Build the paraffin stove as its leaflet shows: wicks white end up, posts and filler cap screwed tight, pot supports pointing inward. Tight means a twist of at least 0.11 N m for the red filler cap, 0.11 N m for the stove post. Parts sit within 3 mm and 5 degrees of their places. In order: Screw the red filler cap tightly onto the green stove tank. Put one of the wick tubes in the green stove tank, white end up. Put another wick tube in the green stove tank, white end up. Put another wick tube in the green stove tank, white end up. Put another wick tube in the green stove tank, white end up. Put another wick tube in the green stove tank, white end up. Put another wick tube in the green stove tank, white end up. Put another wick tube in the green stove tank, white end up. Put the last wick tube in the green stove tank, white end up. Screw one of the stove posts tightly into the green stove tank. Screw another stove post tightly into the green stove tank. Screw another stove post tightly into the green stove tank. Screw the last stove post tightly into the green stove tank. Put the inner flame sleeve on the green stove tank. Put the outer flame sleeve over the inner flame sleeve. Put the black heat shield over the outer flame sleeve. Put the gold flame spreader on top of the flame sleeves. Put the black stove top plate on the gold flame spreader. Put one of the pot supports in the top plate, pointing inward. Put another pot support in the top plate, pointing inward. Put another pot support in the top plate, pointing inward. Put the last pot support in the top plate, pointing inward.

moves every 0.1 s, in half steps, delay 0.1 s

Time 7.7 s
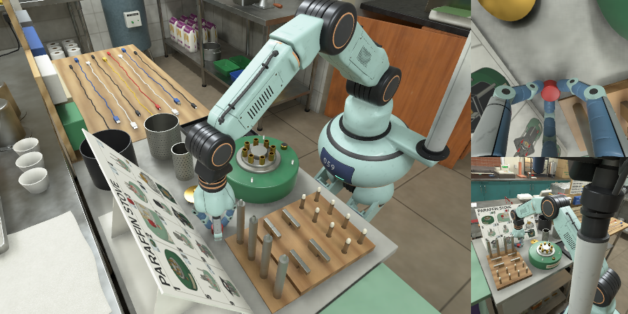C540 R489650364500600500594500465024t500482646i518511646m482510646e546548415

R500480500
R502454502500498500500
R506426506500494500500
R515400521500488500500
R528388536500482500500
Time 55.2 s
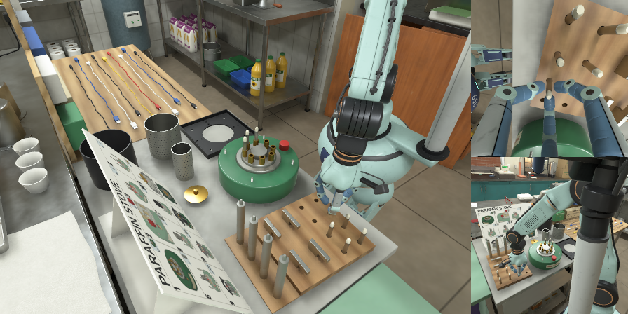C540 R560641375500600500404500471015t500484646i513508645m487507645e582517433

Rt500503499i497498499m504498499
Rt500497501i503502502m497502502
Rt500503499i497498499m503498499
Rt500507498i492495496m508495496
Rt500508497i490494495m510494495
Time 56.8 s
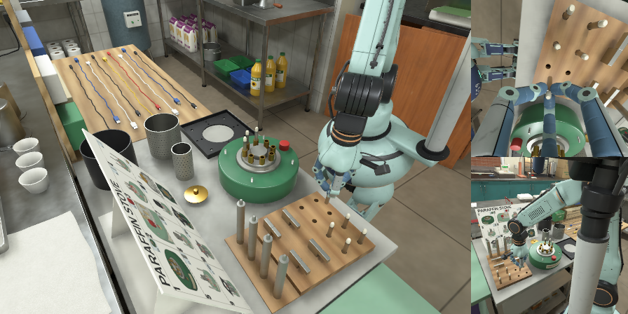C540 R554626379500600500408500461005t500488645i509505644m492505644e585514443

R406450556500452500500
R402458559500448502500
R400466561502448502500
R400470561502448502500
R404478558502454500500
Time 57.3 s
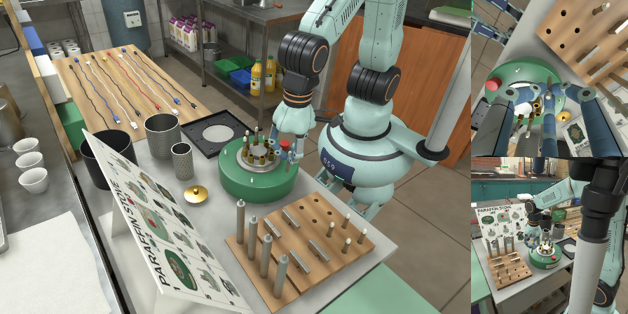C540 R531615393500600499432500427005t500488645i509505644m492505644e585512448

R410484554502462500500
R429494541502476502500
R448500533502486502500
R471508520
R485512509
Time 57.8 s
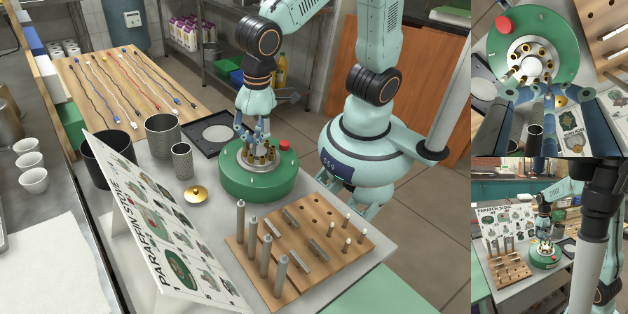C540 R512613405501600500452500412005t500488645i509505644m492505644e579514447

R494508502
R498504500
Rt500508496i492495496
hold
hold
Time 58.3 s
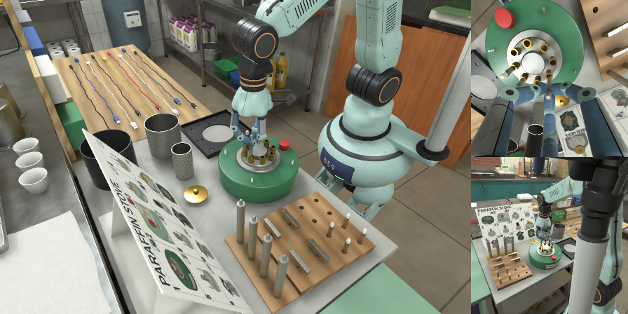C540 R510614405500600500452500412005t500488645i509505644m492505644e577515446

R502502502
R502504504
R500506504
R500508502
R500510500
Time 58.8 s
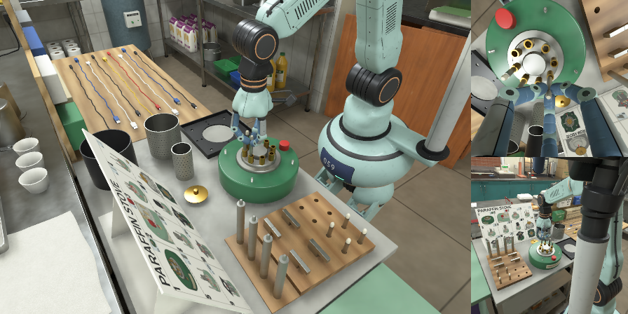C540 R510615406500600500452500412005t500488645i509505644m492505644e577515446

R500510500
R500510500
R500510500
R500510500
R500510500
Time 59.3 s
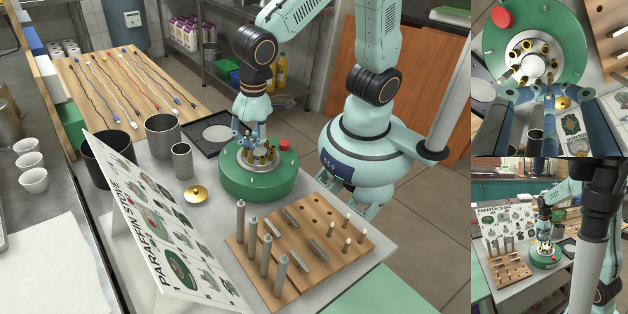C540 R510618406500600500452500412005t500488645i509505644m492505644e576515446

R500510500
R500508500
R500508500
R500510500
hold
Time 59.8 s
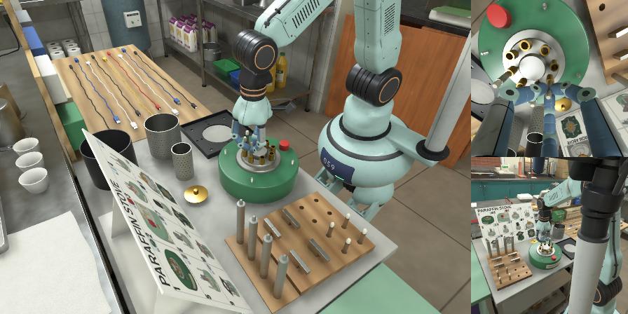C540 R510620406500600500452500412005t500488645i509505644m492505644e575516445

hold
Rt500505497i494496496m506496497
R500502502t500502499i498498499m502499499
R500500502t500499500i501501500m499501500
R500498500t500497500i502501500m498501500
R500490500m498501500
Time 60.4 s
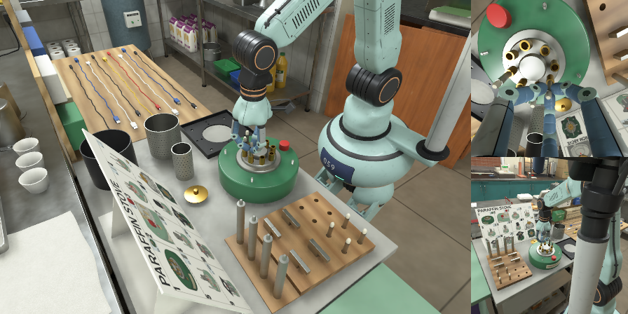C540 R511620406500600500452500412007t500488645i510506644m491506644e575516445

R502480498500498500500
R509460493500496500500i502501501m498501501
R519444479500490500500t500498501i504502501m496502501
R543450453500480500500t500497502i504502502m496502502
R565466428500472500500t500497502i504502502m496502502
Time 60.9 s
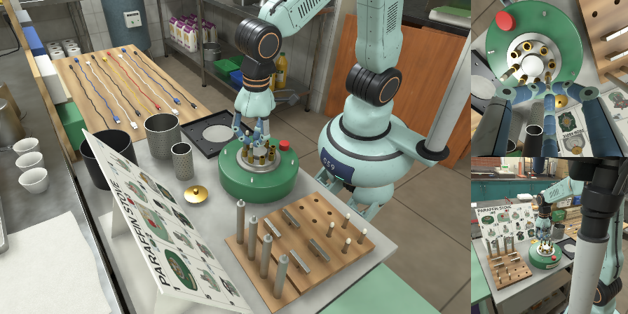C540 R514611403500600500457500410015t500484645i513507645m487508645e581514447

R580488415500464498500t500498501
R584504414498458498500
R586518410498454498500t500499500
R584526410498454500500
R584534410498456500500
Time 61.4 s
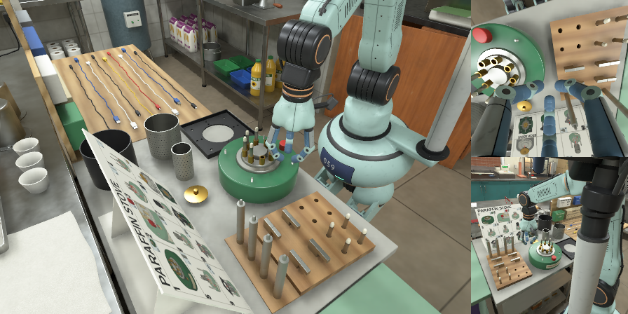C540 R533609382500600500488500401021t500482647i516509647m484509647e583514445

R578542417500458498500
R571554425500462498500
R558564438498470498500
R539562459498482498500
R522554477498490498500
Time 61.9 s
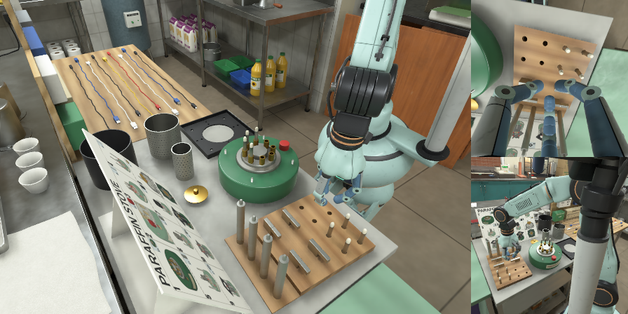C540 R553622361499600501524501403021t500481646i516509647m484509647e581518432

R511538491
R504524496
R500512500
hold
hold
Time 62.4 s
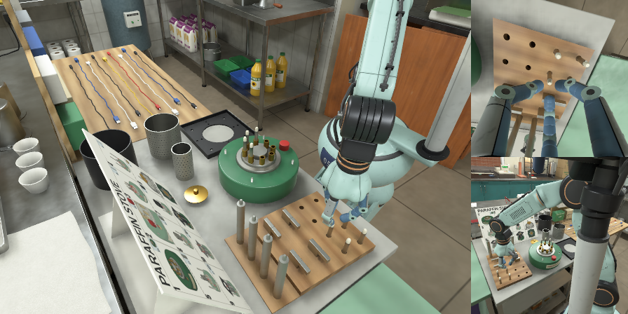C540 R556631358500600500529500404021t500481646i516509647m484509647e580521426

R500500500
R500502500
R500514498
R502526498
R502532500
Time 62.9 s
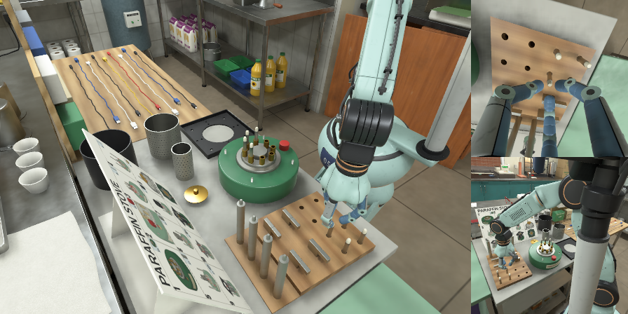C540 R556633358500600500529500404021t500481646i516509647m484509647e580521426

R500534500i499500500m501499500
R500528500t500504499i495497498m505497498
R500520500t500502500i498499500m501499500
R500512500t500504499i495497498m505497498
R500504500t500500501i501501501m499501501
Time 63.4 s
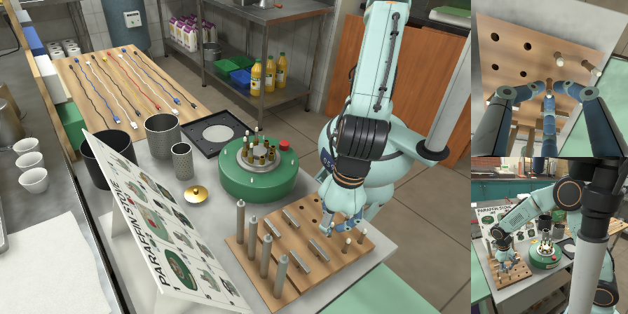C540 R556640358500600500529500404015t500484646i513508646m487508646e578523422

hold
Rt500504501i498499501m503499501
Rt500505500m504498500
Rt500506500i496497500m505497500
Rt500506500i495497500m505497500
Rt500502499i497498499m502498499
